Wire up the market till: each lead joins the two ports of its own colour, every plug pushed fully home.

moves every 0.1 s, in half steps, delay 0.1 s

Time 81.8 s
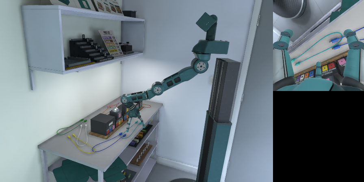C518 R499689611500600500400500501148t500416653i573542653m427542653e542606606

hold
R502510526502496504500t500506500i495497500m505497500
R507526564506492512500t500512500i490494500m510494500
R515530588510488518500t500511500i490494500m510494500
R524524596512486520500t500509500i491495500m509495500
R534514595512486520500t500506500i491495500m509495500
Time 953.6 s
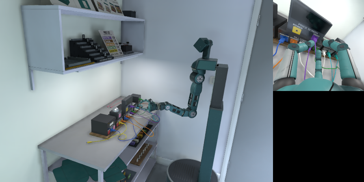C518 R516673688415509551552499586028t500478653i520511653m481511652e636687687

hold
hold
hold
R498480484
R496462470
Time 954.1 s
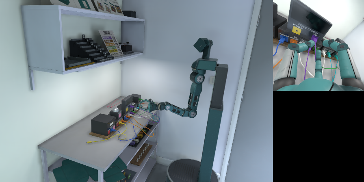C518 R516672688415509551552498586028t500478653i520511653m481511652e636687687

R497456464
R499458466
R498472478
hold
hold
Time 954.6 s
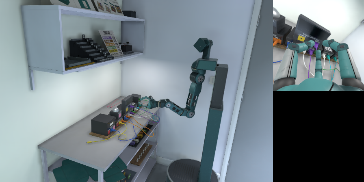C518 R515663680415509551552499586028t500478653i520511653m481511652e630686684

hold
B500500502
B500500508
B500500517
B500500527
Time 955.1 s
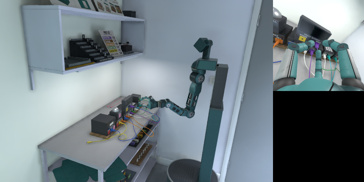C518 R515663678414509550550499586028t500478653i520511653m481511652e630686684

R500500498 B500500535
B500500543
B500500550
B500500556
R500500498 B500500562
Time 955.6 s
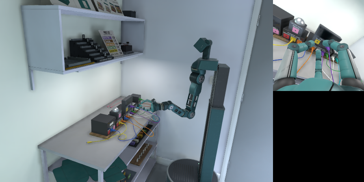C518 R517663655407509536536499593028t500478653i520511653m481511652e629686680

B500500568
B500500573
B500500576
B500500579
R502500500 B500500580
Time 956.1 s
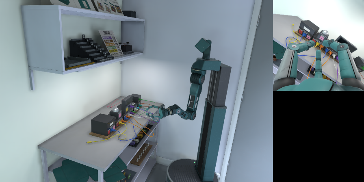C518 R531663614401509506506499600028t500478653i520511653m481511652e631686671

B500500581
B500500581
B500500580
B500500577
B500500574
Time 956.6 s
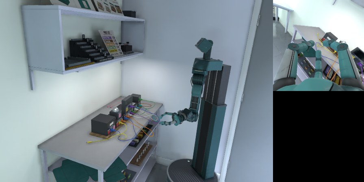C518 R555663582403509479479499598028t500478653i520511653m481511652e634686664

B500500570
B500500564
B500500558
B500500552
R498500500 B500500545
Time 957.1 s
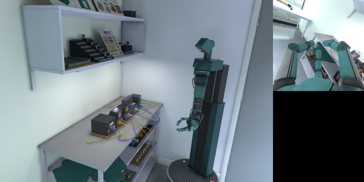C518 R582663559411509455455499589028t500478653i520511653m481511652e639686659

B500500537
R498498502 B500500529
B500500520
B500500511
R498500500 B502500504
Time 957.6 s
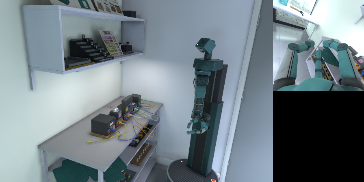C518 R597663551417509445445499584028t500478653i520511653m481511652e642686656

B508500500
B519500499
B530500499
B540500500
B549500500
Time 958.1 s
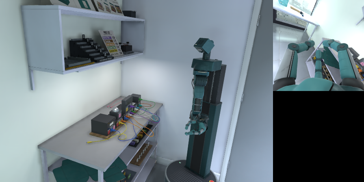C518 R590662545417509445445499583028t500478653i520511653m481511652e636686651

B556500500
B561500500
B564500501
B565500501
B564500500
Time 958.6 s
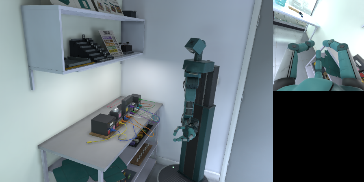C518 R565663523417509445445499583028t500478653i520511653m481511652e613686630

B562500500
B557500500
B550500500
B542500500
R504498504 B533500500
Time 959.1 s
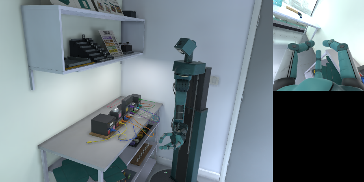C518 R541663501417509445445499583028t500478653i520511653m481511652e589686609

B522500500
B511500500
B503500495
B499500483
B499500465
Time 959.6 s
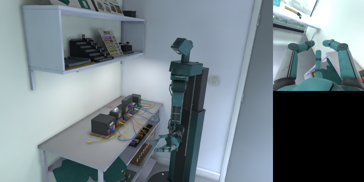C518 R534663497416509446446499584028t500478653i520511653m481511652e581686602

R496500500 B500500450
R494502500 B500500440
B500500434
R500498502 B500500433
B500500437
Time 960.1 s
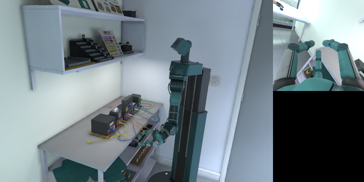C518 R509663513407509465464499593028t500478653i520511653m481511652e577686605

B500500446
B500500458
B500500474
R502500498 B500500490
R504500498
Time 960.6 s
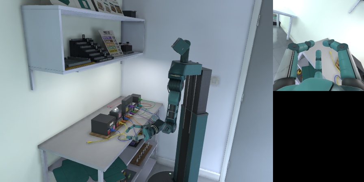C518 R492663529402509480480499598028t500478653i520511653m481511652e574686610

hold
hold
hold
R494502504502500498500t500501500i499499500
R470516524508500492500t500503499i496498499m503498499
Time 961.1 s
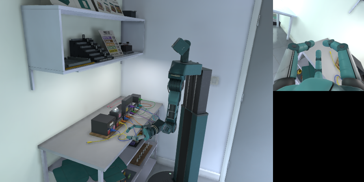C518 R492663529402509480480498598028t500478653i520511653m481511652e574686610

R443532543514500486500t500512495i485491492m515492493
R429538553518500482500t500502499i497498499m502499499
R427538553518500482500t500510496i488493494m512493494
R429538553518500482500t500496503i506503504m494503504
R429538555518498482500t500503499i496498498m505497498
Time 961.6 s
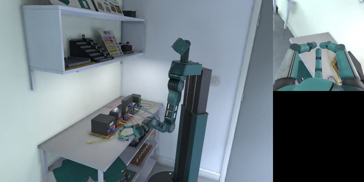C518 R476672541405525482478487597005t500488649i509505648m491505648e570686609

R429540555518498482500t500494503i508504504m493504504
R429538555518498482500
R429538555518498482500
R431538555518498482500
R431538555518498482500
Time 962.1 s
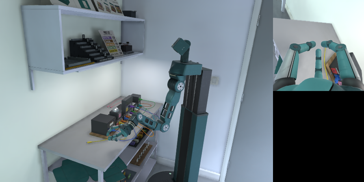C518 R456684556411543486473474593019t500482652i516509652m485509652e558683608

R429536555518496482500
R429536555516496482500
R431538557516496482500
R431538557518496480500
R435532553516496482500
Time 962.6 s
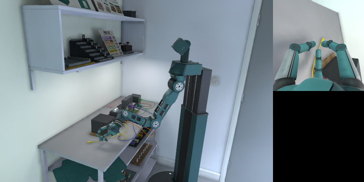C518 R437695572420559491464465586020t500482652i516509652m484509652e540677608

R461518531510498490500
R490506510
hold
hold
R500500500
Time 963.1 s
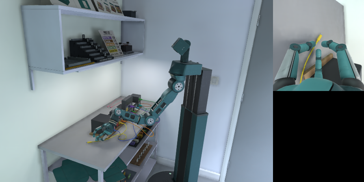C518 R431698578424565494461462584020t500482652i516509652m484509652e530671609

hold
R490504500
R474508498500502498500
R464512497
R460514499500500498500
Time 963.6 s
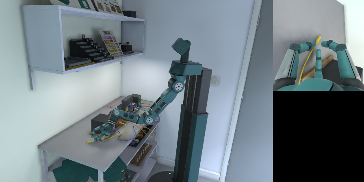C518 R427699577424565494461462584020t500482652i516509652m484509652e528669608

R464518499500500498500
R470522500
R480522500
R492514500
R500508500
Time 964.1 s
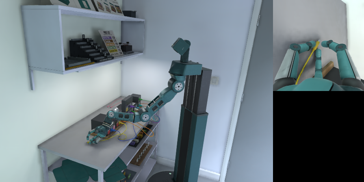C518 R419705577425566495461462584020t500482652i516509652m484509652e520663608

R502506500
Rt500498500
Rt500498501
Rt500497501
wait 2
R502506502t500503501i496498500m504498500
hold
Rt500504501i496498500m504498500
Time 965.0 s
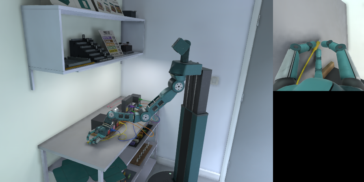C518 R419705577425566494461463584016t500485652i515508652m486508652e520663608

Rt500501500i498499499m503499499
Rt500503498i494497497m507496496
Rt500505496i492495495m509495494
R500504500
Rt500506497i495497497m509495496
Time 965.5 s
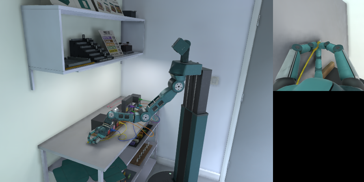C518 R419706577425566494461463584006t500487651i507504649m489506651e520663608

Rt500506498i498499499m508496497
R502504500
hold
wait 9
R502502500
R502496500
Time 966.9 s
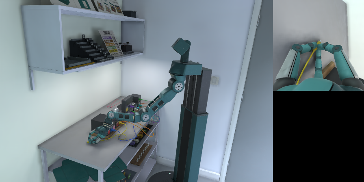C518 R419706577425566495461462584003t500487651i504502647m489506652e520663608

R500486500
R500474500t500505498i501500501m506496497
R500462500t500503499i504502503m503497499
R500450500t500502499m502498499
R500456500i503502502m503498498
